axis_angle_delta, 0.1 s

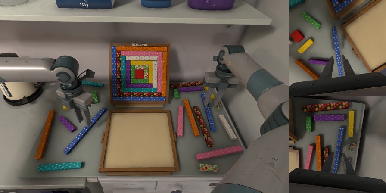R 677 -575 920, 0 0 -100, -6 -100 0, 33. L 566 -8 922, 0 0 -100, -44 -90 0, 33. Base. Camera 129 -243 1492, 72 -2 -70, -1 -100 2

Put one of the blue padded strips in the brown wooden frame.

right position: 0.0 0.0 0.0
left position: 0.0 0.0 -0.4
base: 0.0 0.0 0.0
